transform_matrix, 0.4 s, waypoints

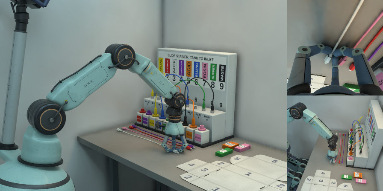R 544 -93 -1, -1 0 -100, 98 -20 -1, 9, tips 0 -18 132, 2 2 132, -14 9 132. Base. Camera -595 -1218 610, 63 75 -21, 76 -65 0
matrix: 0.204 0.979 -0.009 0.544 0.979 -0.204 -0.002 -0.093 -0.003 -0.008 -1.000 -0.001; gripper: 0.009; thumb: 0.000 -0.018 0.132; index: 0.002 0.002 0.132; middle: -0.014 0.009 0.132
base: 0.000 0.000 0.000

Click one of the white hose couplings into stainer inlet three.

matrix: 0.207 0.978 -0.010 0.543 0.978 -0.207 -0.001 -0.093 -0.003 -0.010 -1.000 -0.003; gripper: 0.000; thumb: 0.000 -0.008 0.128; index: -0.007 -0.004 0.124; middle: -0.003 0.001 0.125
